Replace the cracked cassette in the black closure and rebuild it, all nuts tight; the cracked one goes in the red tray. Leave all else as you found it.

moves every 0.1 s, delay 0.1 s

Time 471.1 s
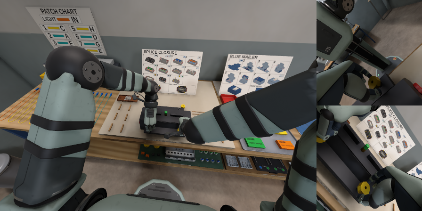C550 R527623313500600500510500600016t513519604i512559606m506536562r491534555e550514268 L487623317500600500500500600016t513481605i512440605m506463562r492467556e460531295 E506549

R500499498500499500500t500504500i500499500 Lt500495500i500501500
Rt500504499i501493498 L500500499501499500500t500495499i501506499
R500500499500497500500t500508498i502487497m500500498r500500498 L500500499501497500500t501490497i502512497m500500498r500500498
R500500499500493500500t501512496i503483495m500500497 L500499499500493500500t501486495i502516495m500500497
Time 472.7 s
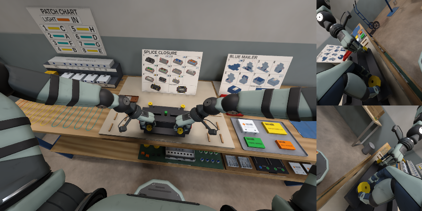C550 R527623313500600500400500494012t512522604i512557605m506537553r491535549e590532275 L487624317500600500402500480012t513477604i513442606m506463554r492465548e417529286 E506549

R500500499500450499500 L500498500501450500500
R500501499500454499500 L500498499501453500500r500499499
R500501499500457499500 L500498499501456500500
R500500499500459500500 L501499499500458500500
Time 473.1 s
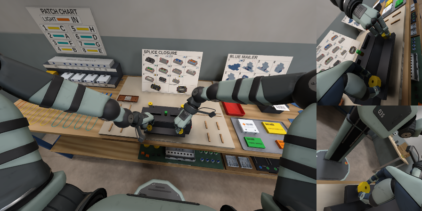C550 R527623313499600500435499424013t513522604i512557605m506538553r491535548e569532285 L487624317500600500447500415013t513478604i514443605m506462553r491465547e439517281 E506549

R500500499500461499500 L501499499500460499500
R500500499500468499500 L501499499500466499500
R499500499501482499500 L500499499500480499500
R500500499501494500500
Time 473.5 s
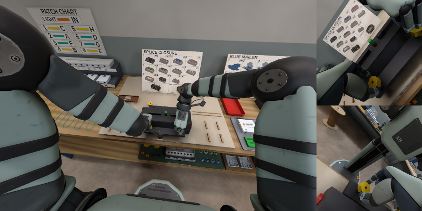C550 R527623313500600499476499403013t512522604i512557605m506538553r491535548e555531287 L486623317500600500492500400013t512478604i514443605m506462553r491464547e459514275 E506549

R500500500500499500500 L500499499500499500500
Lt503485496
hold
Rt501509498i502490498 Lt502490498i500510498
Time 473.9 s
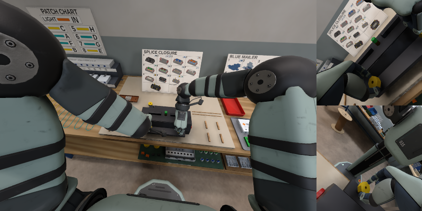C550 R527623313500600499482499402013t513522604i512557605m506538553r491535548e553531287 L487623317500600500499500400013t512478604i514443605m506462553r491464547e462514275 E506549

Rt500502500i500498500 Lt500498500i500502500
R500501499t500499500i500501500 Lt499500500i501500500
Lt499500500i501499500
R500500499500501500500t500499500 Lt500500499
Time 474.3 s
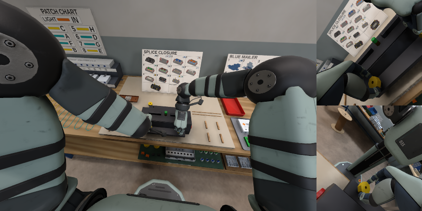C550 R527623313500600500481500402015t513521604i512559606m506538553r491535548e553531287 L486623317500600500498500400015t512480605i514442606m506462553r491464547e462514274 E506549

Rt500499500i500501500 L500499498500501500500t500501500i500499500
R500500499500502500500t500496500i500503500 L500499498500502500500t500503500i500496500
R499500499500503500500i500504500 L500500499500503500500t500504500
R499499499500508500500i500503500 L500500499500508500500m500500501r500501501
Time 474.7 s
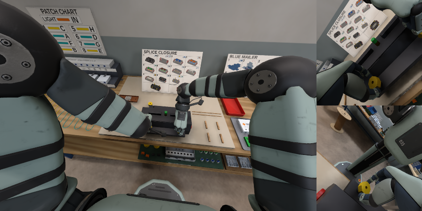C550 R527623313500600500480500402017t513519604i512560606m506538553r491535548e553531287 L487623317500600500497500400017t512481605i514440606m506462553r491464547e461514274 E506549

R500499499501522500500i500501500m500499504r500499504 L500499500500522500500i499499500m500501505r500501504e461504515
R500500499501535500500m500500505 L499499500500535500500t501500500m500502506r500501504
R500500499500541500500m500500505r500499505e552505493 L498499500501541500500m500501506r500501505
R500499499499543500500m499500505r500499504 L498500500501543501500m499500505r500501505
